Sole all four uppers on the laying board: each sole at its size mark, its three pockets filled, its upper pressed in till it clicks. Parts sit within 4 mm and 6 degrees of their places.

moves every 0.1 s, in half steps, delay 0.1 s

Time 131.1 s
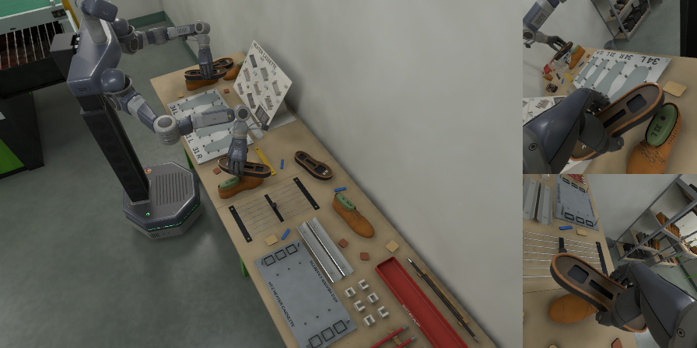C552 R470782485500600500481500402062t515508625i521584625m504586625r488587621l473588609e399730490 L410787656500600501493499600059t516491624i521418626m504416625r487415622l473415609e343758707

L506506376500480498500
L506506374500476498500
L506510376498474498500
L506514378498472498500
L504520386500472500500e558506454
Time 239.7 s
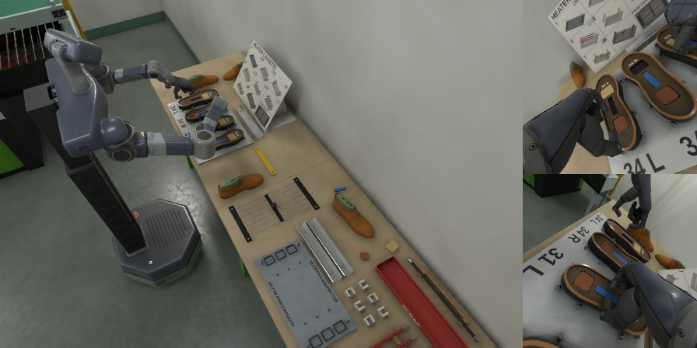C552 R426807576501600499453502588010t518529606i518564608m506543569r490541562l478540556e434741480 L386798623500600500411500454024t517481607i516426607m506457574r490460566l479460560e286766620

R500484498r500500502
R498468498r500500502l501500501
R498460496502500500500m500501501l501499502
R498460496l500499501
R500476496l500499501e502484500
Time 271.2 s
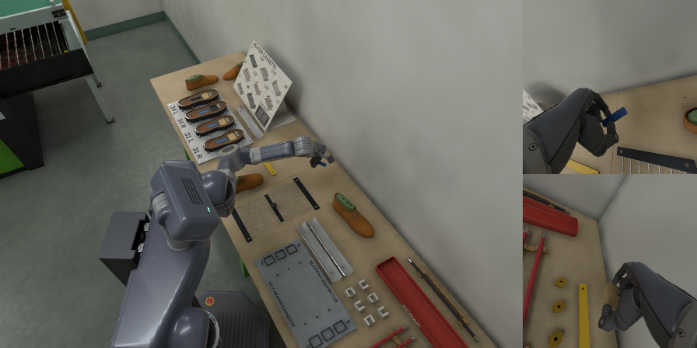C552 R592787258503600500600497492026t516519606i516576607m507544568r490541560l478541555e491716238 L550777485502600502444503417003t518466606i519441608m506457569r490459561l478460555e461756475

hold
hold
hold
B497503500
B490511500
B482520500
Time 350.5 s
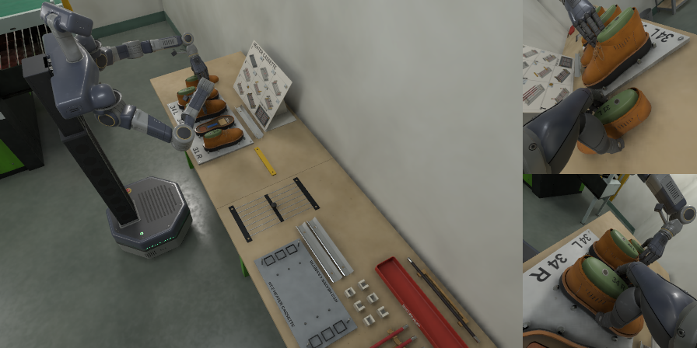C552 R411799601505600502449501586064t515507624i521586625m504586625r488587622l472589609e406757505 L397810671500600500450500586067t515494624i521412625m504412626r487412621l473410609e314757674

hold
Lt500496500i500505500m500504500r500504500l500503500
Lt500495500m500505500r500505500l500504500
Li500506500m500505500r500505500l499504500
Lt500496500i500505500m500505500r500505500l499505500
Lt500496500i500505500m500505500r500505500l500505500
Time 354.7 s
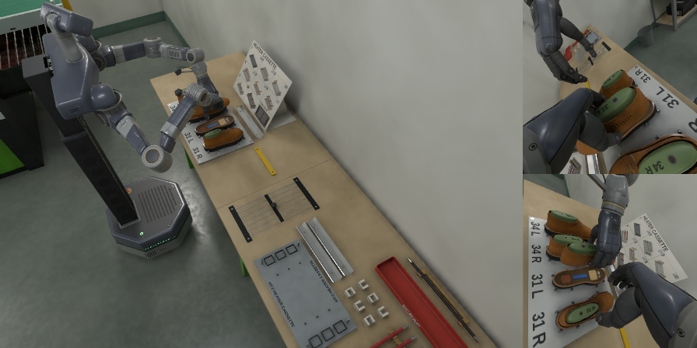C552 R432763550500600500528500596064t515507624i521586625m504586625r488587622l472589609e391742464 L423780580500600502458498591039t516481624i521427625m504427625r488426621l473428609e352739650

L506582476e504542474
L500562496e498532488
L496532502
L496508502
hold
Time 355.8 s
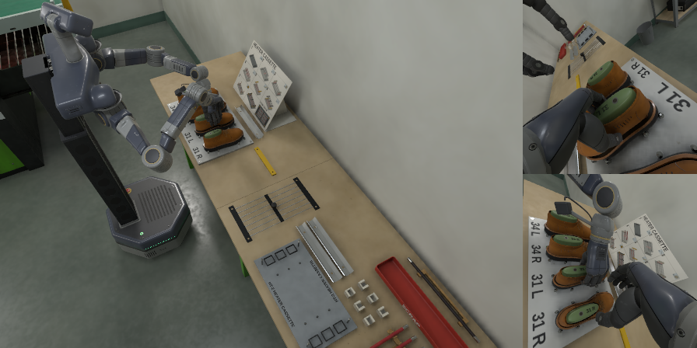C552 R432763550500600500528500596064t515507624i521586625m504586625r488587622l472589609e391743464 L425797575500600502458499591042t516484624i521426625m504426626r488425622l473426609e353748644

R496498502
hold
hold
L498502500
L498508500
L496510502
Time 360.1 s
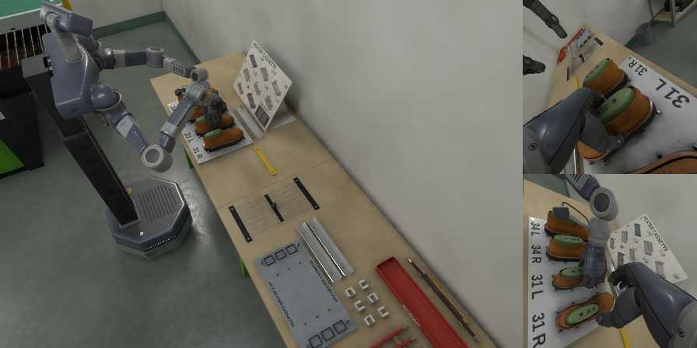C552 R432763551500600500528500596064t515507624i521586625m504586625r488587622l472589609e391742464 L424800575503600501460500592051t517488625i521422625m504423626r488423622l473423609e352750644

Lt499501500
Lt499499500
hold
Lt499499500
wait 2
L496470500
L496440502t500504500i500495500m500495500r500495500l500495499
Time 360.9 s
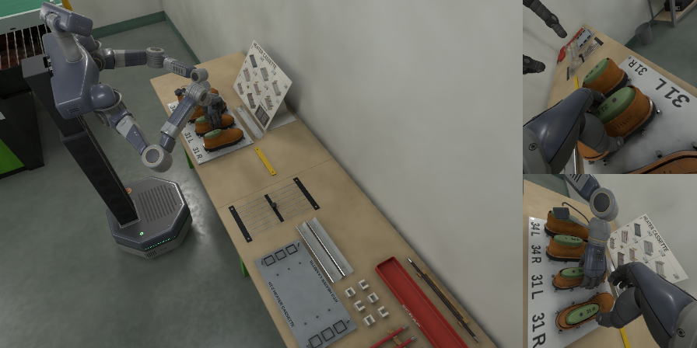C552 R432763551500600500528500596064t515507624i521586625m504586625r488587622l472589609e391743464 L424800575503600501460500592059t515490625i521416625m504416625r488416622l473414609e352750644

L488412514t500512500i500487500m500487500r500487500l500489497e504458518
L476394526500500502500l500490497e496444532
L466388540
L458392550
L454398556498500504500
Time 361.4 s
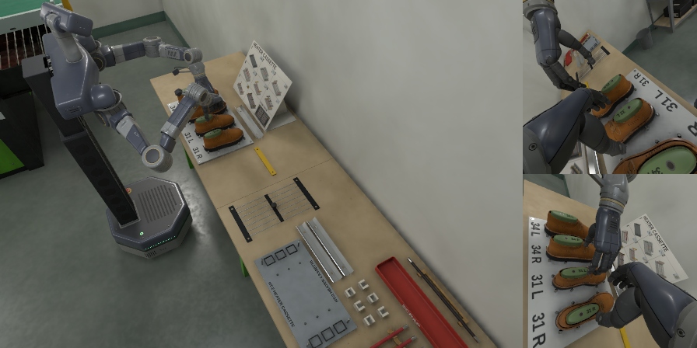C552 R432763551500600500528500596064t515507624i521586625m504586625r488587622l472589609e391743464 L419774581502600501460500592083t515502625i521404625m503404626r488403622l473403606e351739651

L456404556e474458538
L464422544e478462530
L472444532500500502500e484472520
L484470516
hold
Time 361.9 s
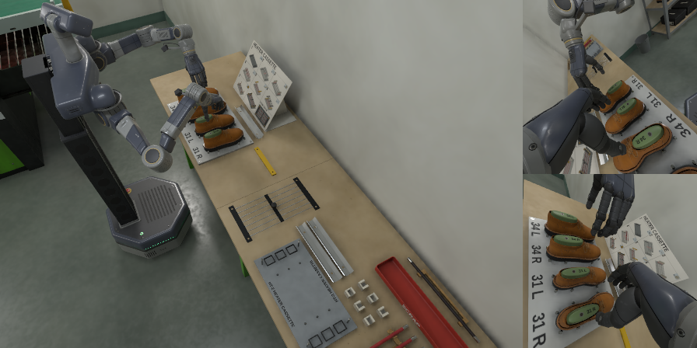C552 R432763551500600500528500596064t515507624i521586625m504586625r488587622l472589609e391743464 L410753593501600500460500592084t515502625i521404625m503404625r488403622l473403606e344730661

hold
hold
hold
hold
hold
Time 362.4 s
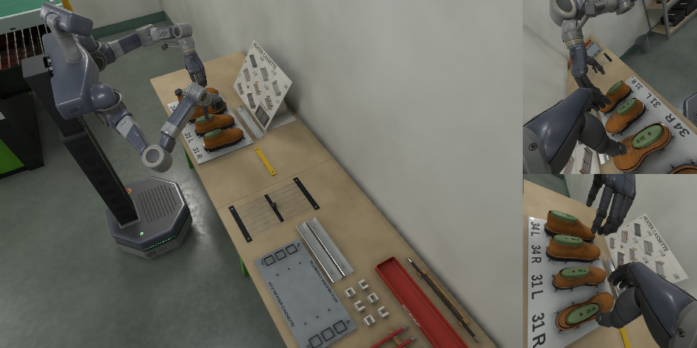C552 R432763551500600500528500596064t515507624i521586625m504586625r488587622l472589609e391743464 L410753593500600500460500592084t515502625i521404625m503404625r488403622l473403606e344729661

hold
hold
L496500502
hold
hold
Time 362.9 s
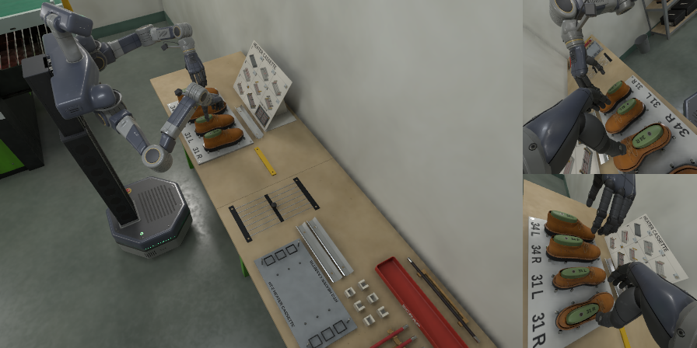C552 R432763551500600500528500596064t515507624i521586625m504586625r488587622l472589609e391743464 L410753593500600500460500592084t515502625i521404625m503404625r488403622l473403606e344729661

done
